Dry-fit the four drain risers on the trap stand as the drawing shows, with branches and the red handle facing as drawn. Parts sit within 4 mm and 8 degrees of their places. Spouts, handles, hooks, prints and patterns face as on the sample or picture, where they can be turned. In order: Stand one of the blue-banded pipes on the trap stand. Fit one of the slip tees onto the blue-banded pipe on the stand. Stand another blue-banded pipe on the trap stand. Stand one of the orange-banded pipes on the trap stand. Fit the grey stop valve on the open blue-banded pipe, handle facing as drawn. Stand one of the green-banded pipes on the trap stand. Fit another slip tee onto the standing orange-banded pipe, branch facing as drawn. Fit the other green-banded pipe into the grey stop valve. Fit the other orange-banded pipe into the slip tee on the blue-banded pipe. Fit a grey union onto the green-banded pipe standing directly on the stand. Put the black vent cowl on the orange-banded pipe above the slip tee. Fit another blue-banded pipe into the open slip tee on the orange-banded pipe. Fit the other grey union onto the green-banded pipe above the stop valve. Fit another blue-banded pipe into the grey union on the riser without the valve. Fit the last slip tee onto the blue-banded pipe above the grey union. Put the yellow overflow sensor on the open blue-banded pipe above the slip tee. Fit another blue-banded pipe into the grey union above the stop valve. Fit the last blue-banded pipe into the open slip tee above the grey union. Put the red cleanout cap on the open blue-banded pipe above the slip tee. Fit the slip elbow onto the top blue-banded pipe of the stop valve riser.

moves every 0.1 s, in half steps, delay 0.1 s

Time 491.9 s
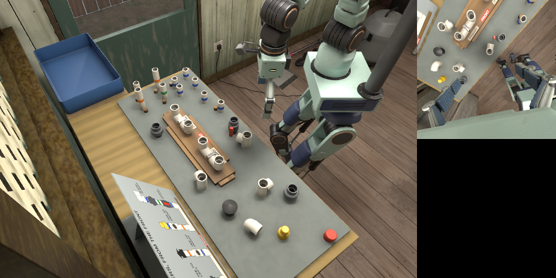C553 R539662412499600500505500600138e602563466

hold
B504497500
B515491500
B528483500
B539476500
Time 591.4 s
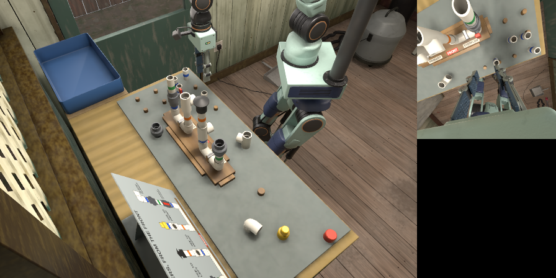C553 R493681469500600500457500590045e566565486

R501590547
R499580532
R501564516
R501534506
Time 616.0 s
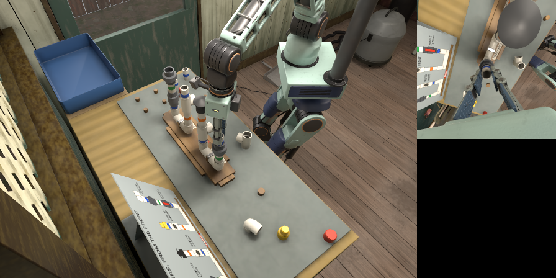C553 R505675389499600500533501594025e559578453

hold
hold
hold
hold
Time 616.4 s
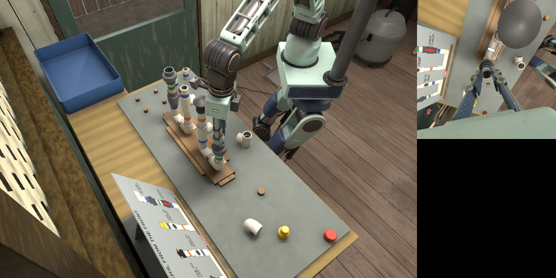C553 R505675390499600499533501594026e559578454

hold
R498500499
hold
Re492500504
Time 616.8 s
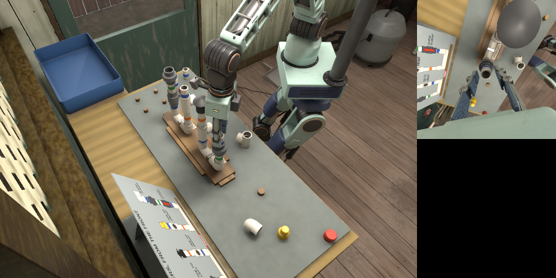C553 R505675390499600500533501594045e559578453

Re482500512
Re477500515
Re477502515
R500494500500500500512e481502516
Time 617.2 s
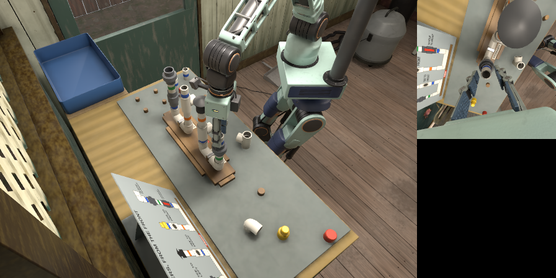C553 R505675390499600500533500594045e556578456

R502466501500502500500
R507440507500504500500
R527436527500510500500
R547452551501518498500
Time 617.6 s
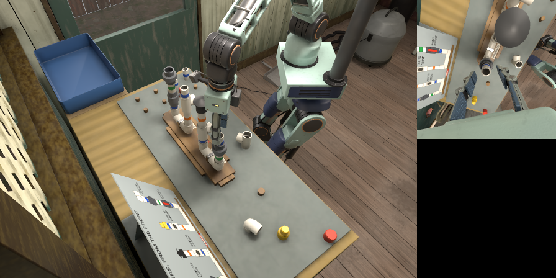C553 R506667391499600500535501594057e558574461

R563484570501520498500
R570516575500520500500
R569542572500520500500
R561558566501520498500
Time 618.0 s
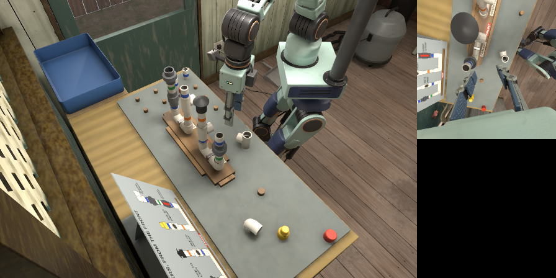C553 R520666405499600499549501587057e570566474

R549574555501520498500
R540586544501518498500
R529596531501518498500
R518598520501518498500
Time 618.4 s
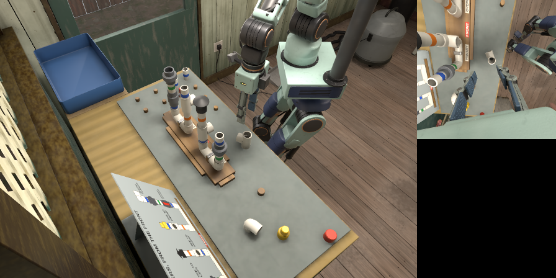C553 R530683416499600499561501579057e572565475

R509584509500516500500
R505562503500512500500
R502532501
hold
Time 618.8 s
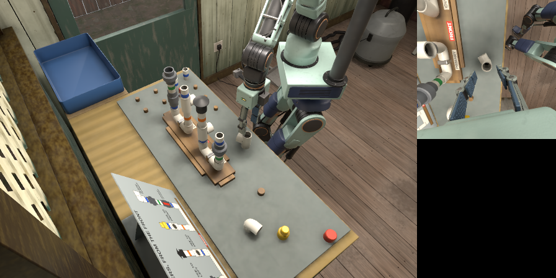C553 R532699418500600500569500572057e567568470

hold
hold
R502520501
R502540501
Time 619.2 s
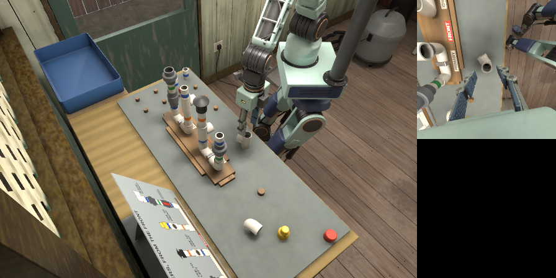C553 R532699418500600500569500573057e567568470

R502546501502498501500
R500540500
R500528500
R500518500
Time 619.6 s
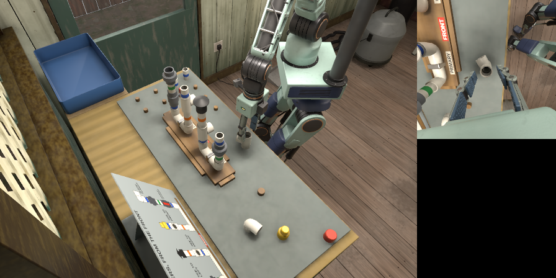C553 R532709418499600501568500573057e563571464

hold
R500502500
hold
R500500500500500500460
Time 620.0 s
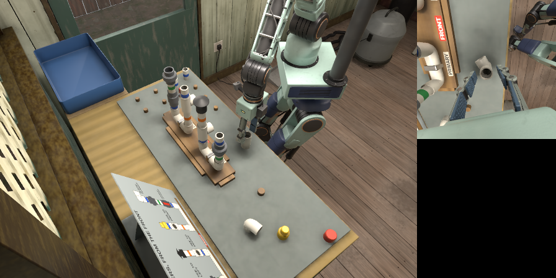C553 R532710418499600500568500573057e563572463

R500500500500500500460
R500500500500500500460
R500500500500500500460
R500500500500500500466
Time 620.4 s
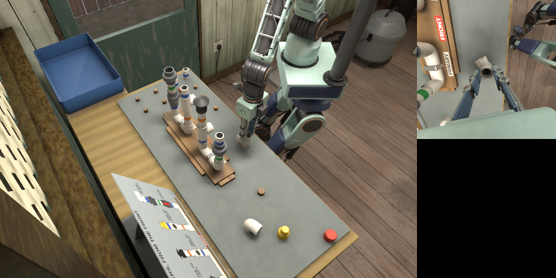C553 R532710418499600500568500573033e563572463

hold
hold
hold
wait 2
R500476500500496500500
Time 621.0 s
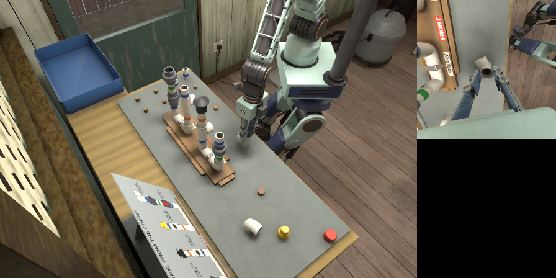C553 R532710418499600500568500573033e563572463

R500452500500488500500
R500448500500478500500
R498456499500468500500
R497460498500462500500
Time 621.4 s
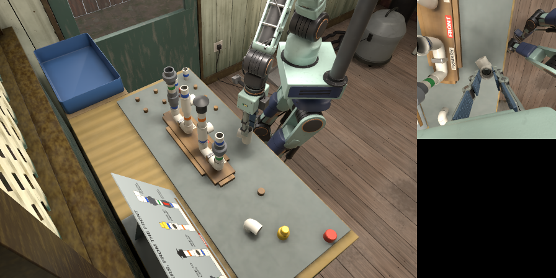C553 R532700418499600500556501583033e567568469

R498462499500462500500
R498462499501462498500
R500462497501462498500
R498462496500462500500
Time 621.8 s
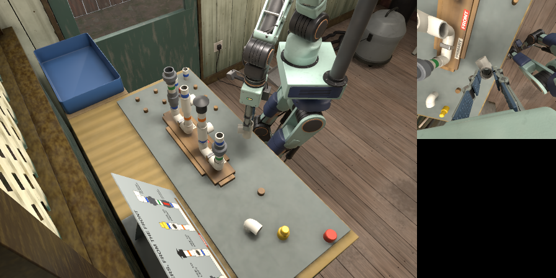C553 R532693418499600500533500594033e569566473

R498462496500462500500
R495460497500462500500
R493462495500462500500
R495464494500462500500
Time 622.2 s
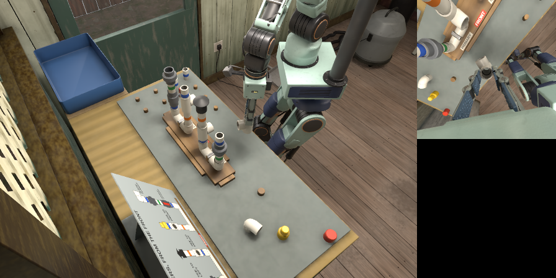C553 R531684417499600500502500600033e572565477

R493462493500462500500
R491462491500462500500
R491464491501462498500
R490464490501462498500
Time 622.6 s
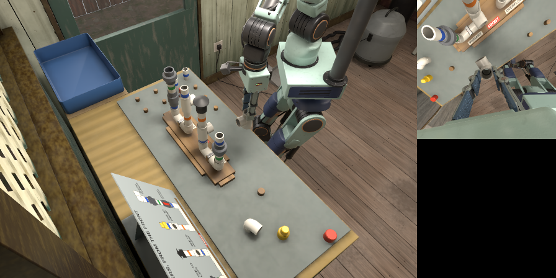C553 R529675416499600500473500596033e573564479

R489464487500462500500
R489464487500462500500
R488466486500462500500
R486468485500462500500
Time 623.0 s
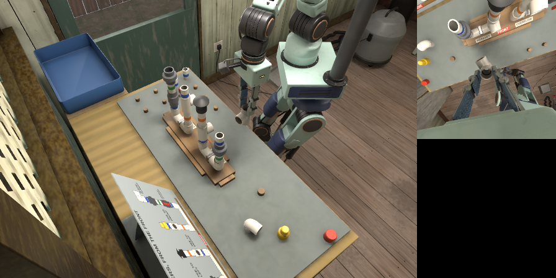C553 R527668413499600500447500585033e572564480

R484470484500462500500
R484470481500462500500
R481472479500462500500
R479474478500462500500
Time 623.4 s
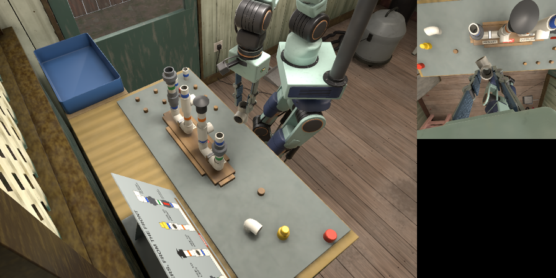C553 R523661409499600500425499566033e570565478

R479476478499462502500
R479478478499462502500
R477480476500462500500
R476482475500462500500
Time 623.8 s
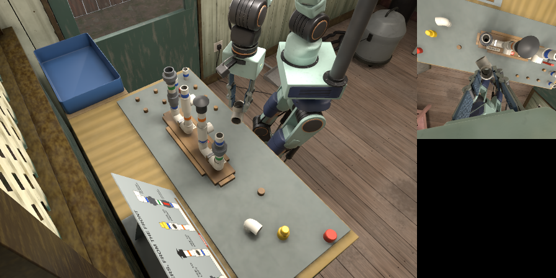C553 R519656404499600500409499542033e565567475

R475484473500462500500
R477484474500462500500
R476484475500462500500
R474484474499462502500
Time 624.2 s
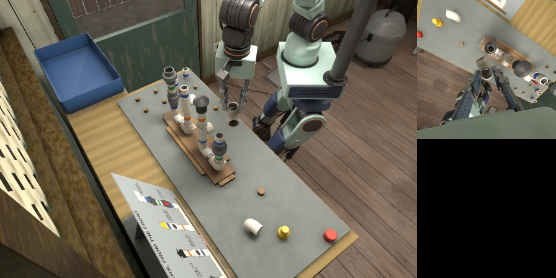C553 R513653398499600501401499514033e559570472

R475486473499462502500
R475488473500462500500
R475492473500462500500
R476502475500464500500
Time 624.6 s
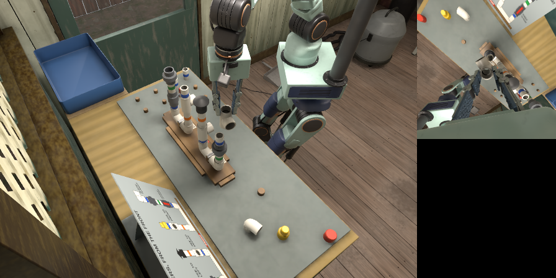C553 R509650393499600501401499489033e555573468

R481510479500466500500
R488508486499478502500
R496502495
hold
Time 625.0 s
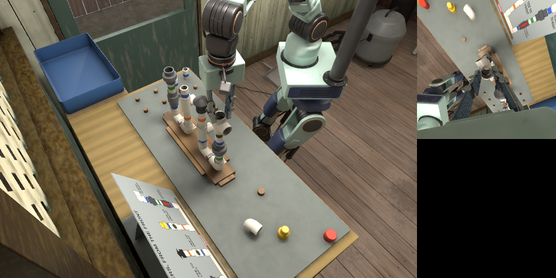C553 R505651389499600500405499469033e550577465

hold
R500514500501500498500
R500528500
R500528500500502497500
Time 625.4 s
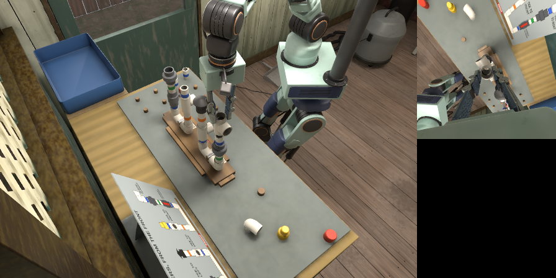C553 R505654390499600501405500469033e549577465

R500518500
R500514500500500500500
R500516500
R500516500
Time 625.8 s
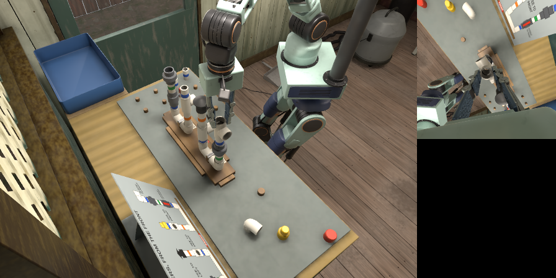C553 R505657389500600500405500470033e549578465

R502518501
R502526501
R502528501
R502532501
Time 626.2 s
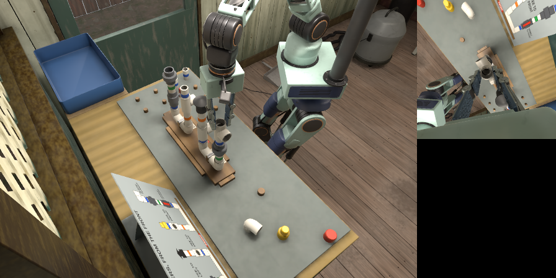C553 R505660389499600500405499470033e549577465

R502534501
R502534501
R502532501
R500534500
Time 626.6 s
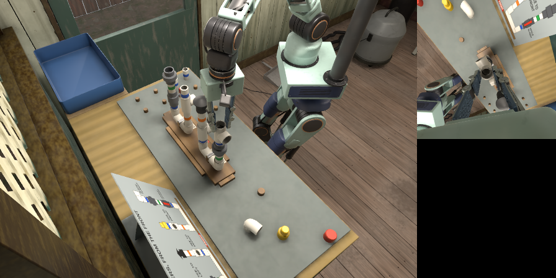C553 R505662389498600499405498470033e548578464

hold
hold
hold
R500516500
R500504500502500497525
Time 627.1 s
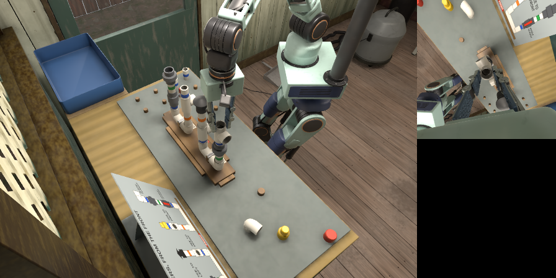C553 R505662389499600500405499470033e548578464

R502500501
hold
hold
hold
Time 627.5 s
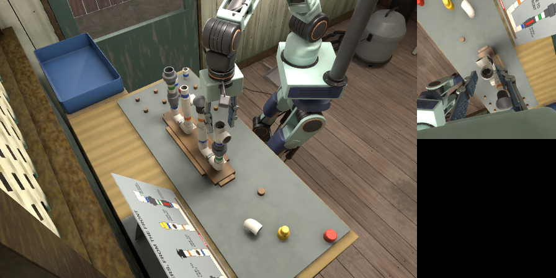C553 R505662390500600500405500470058e548578464

hold
R500496500
R501470498500506500500
R508446489500514500488
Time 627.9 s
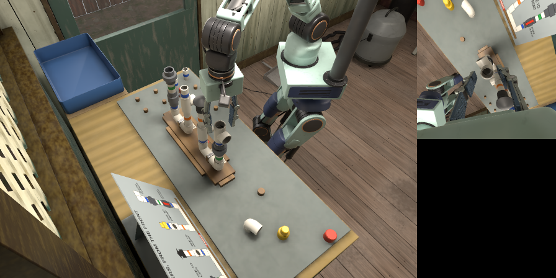C553 R505659389500600500404500471058e549578464

R528456464500524500500
R550488437500532500500
R562518424502538501500
R562532424502540501500
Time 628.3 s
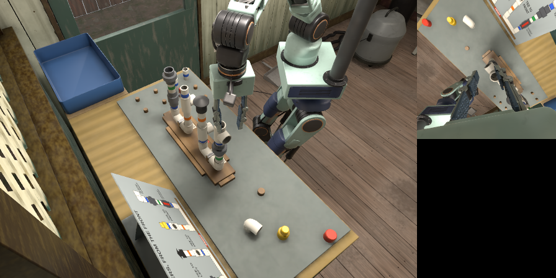C553 R514655378500600501400500493046e551580457

R561540425500538500500
R558544429500538500500
R557546430500538500500
R557548430497538500500
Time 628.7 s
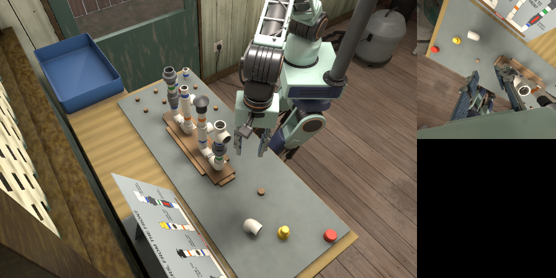C553 R527664362500600501403500522046e554587444

R556552429497538500500
R555554431500538500500
R553558432500540500500
R553560437499538502500
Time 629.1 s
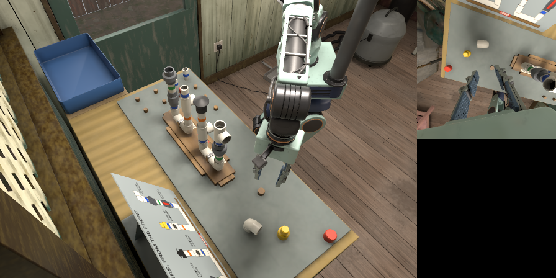C553 R538674349500600501411499546046e558594434

R549564442497538500500
R545570444498538499500
R539578449498538499500
R533582457499538502500
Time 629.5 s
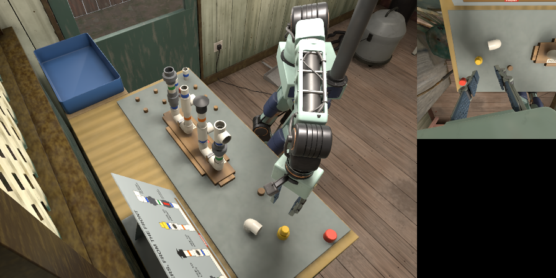C553 R549691335500600501431500572046e565610420

R521576474499532502500
R512564487497526500500
R503536495498514499500
R501512498
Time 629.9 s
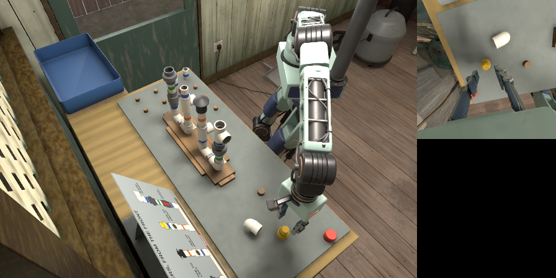C553 R552704331500600500446500584046e567618416

hold
hold
R498520499499500502500
R500540497498500503500
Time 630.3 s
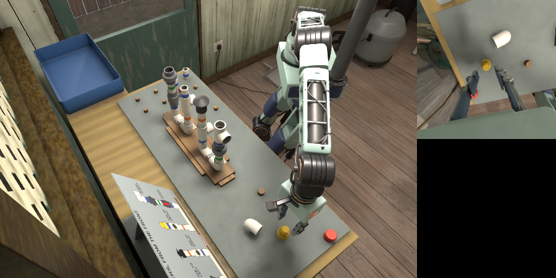C553 R552704331500600500445500584046e567618416

R501548498
R500542500
R500532500
R500522500
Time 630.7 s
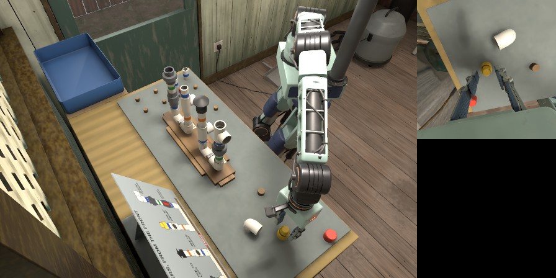C553 R552715331499600499445500584046e567621414

R500512500
hold
hold
R500500500500500500460
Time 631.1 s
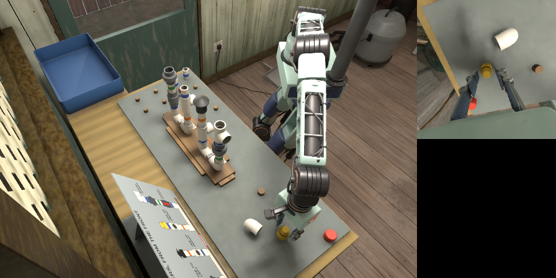C553 R552716330499600499445500584046e567622414

R500500500500500500460
R500500500500500500460
R500500500500500500464
hold
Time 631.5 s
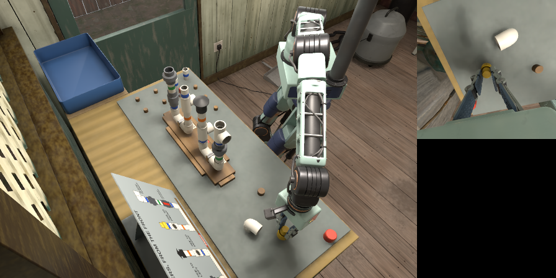C553 R552716331499600499445500584023e567622414

hold
hold
hold
R500468500
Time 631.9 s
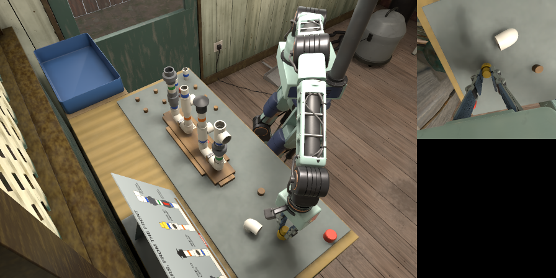C553 R552716330499600499445500584022e567622414

R499432502
R498402506
R495394511
R487390518
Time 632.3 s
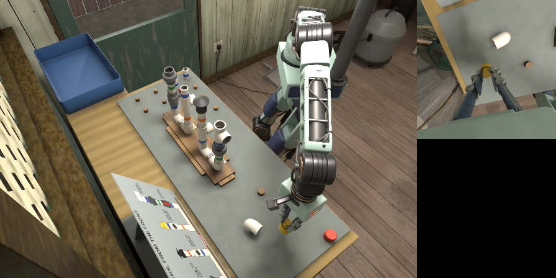C553 R552698332499600499445500584022e567613418

R480394525
R473396535
R469404544
R462410554
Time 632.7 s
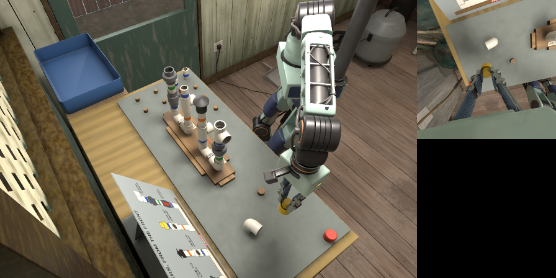C553 R546675339499600499445500584022e566601425

R456416557
R451422565
R446430572
R442438577
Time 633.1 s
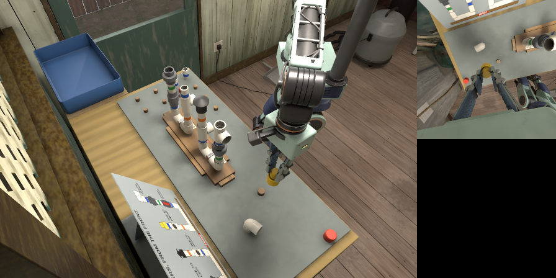C553 R536659353499600499446500584022e563588437

R441446578
R440452580
R437458581
R435462584
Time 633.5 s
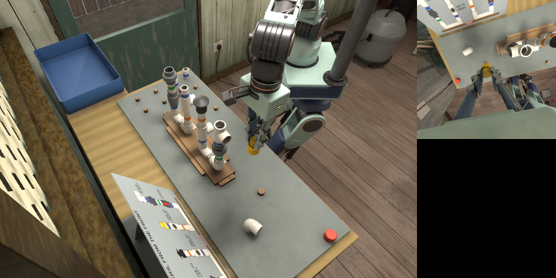C553 R523648370499600499446500584022e560579451

R435466587
R435470587
R435472587
R435476587
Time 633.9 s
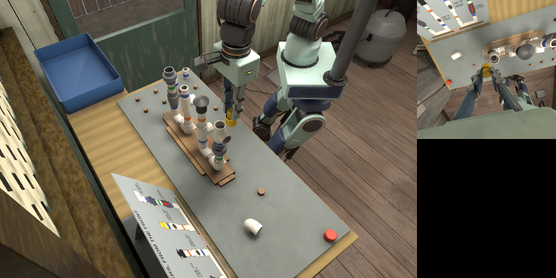C553 R511642387499600499446500584022e559575460

R434478588
R433480587
R433484587
R434490588
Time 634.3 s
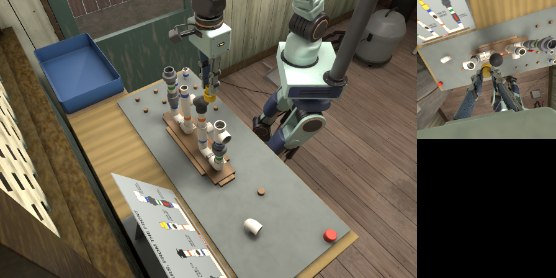C553 R495637408499600499446500584022e557571471

R433496590
R434512588
R438528579
R458544556
